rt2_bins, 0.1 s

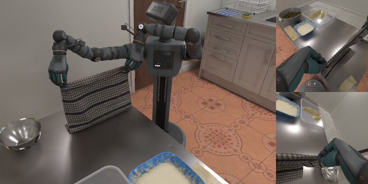R 527 -448 299, 4 -2 -100, 98 21 4, 0, tips 14 39 125, 19 51 126, 4 51 126, -12 47 122, -28 50 109. L 315 -197 297, -4 -52 -85, -92 -32 24, 0, tips 14 -44 124, 24 -53 126, 4 -53 127, -13 -47 122, -28 -49 109. Camera 1356 23 832, -83 -12 -55, -14 99 -1

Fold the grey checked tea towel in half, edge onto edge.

0 120 119 142 126 124 124 255 128 128 128 128 128 128 128 128 128 128 128 128 128 128 128 121 121 142 122 127 122 255 128 128 128 128 128 128 128 128 128 128 128 128 128 128 128
